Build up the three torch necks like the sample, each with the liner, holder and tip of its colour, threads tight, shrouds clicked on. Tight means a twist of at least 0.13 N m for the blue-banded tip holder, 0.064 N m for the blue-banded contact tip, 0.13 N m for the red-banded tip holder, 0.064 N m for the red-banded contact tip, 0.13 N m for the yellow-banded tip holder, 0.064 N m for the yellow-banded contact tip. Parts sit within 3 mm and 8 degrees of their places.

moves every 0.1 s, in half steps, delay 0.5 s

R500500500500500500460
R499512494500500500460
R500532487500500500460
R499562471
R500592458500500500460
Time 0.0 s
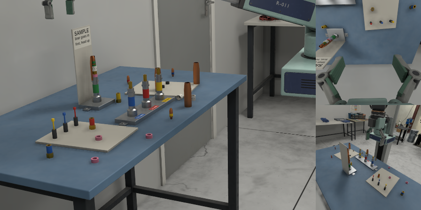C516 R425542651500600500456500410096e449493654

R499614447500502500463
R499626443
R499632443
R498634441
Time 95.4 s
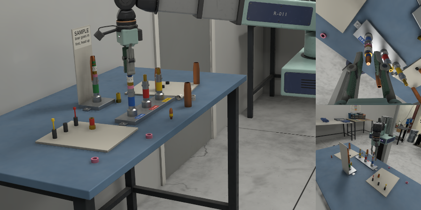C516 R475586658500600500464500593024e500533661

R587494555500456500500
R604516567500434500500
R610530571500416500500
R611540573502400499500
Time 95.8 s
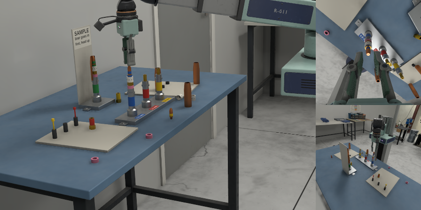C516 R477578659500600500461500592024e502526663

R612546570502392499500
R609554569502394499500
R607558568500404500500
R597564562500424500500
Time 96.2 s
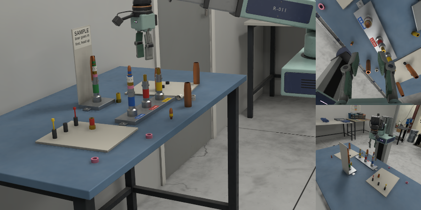C516 R493579669500600499434500575041e517527671

R584568553500442500500
R560564537502462499500
R536554525502476499500
R518536514
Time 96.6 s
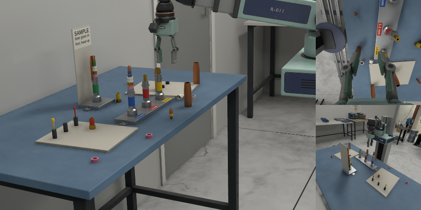C516 R513588682500600500402500520041e535535681

hold
R503506501500498500500
hold
hold
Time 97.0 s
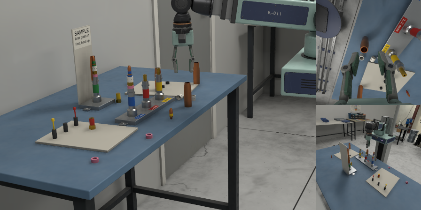C516 R522598688500600500400500499041e547544686

hold
R504516503
R504530505
R504542505
R502542504
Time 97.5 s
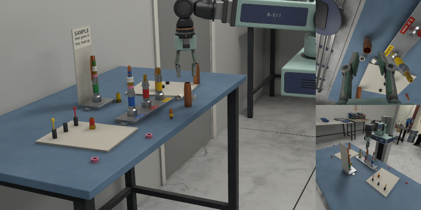C516 R523600689500600500400500497041e548546687

R501542502
R500540500
R500540500
R500540500
R500534500
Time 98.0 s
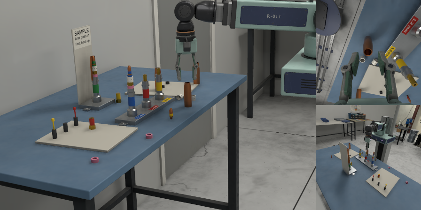C516 R524606690500600500400500497041e548550687

R500524500
hold
hold
R500502500
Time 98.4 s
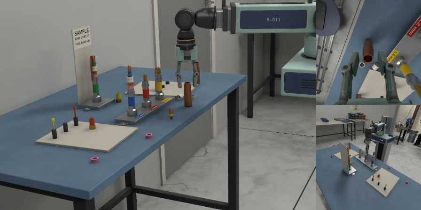C516 R524611690500600500400500497041e548556688

R500502500500500500460
hold
R500500500
hold
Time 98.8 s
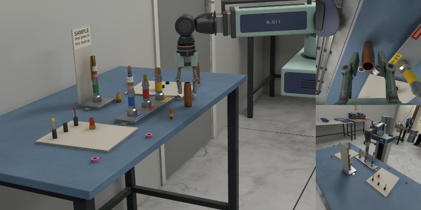C516 R524615690500600500400500497041e548558688

hold
hold
hold
hold
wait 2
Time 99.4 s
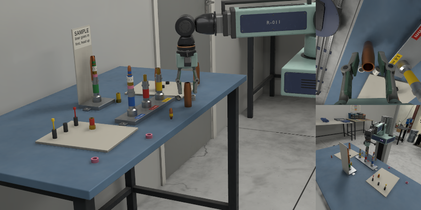C516 R524615690500600500400500497031e548558688

R500482500
R500462500
R494428496500494500500
R487400491500488500500
R471380481500478500500
R456374473500470500500
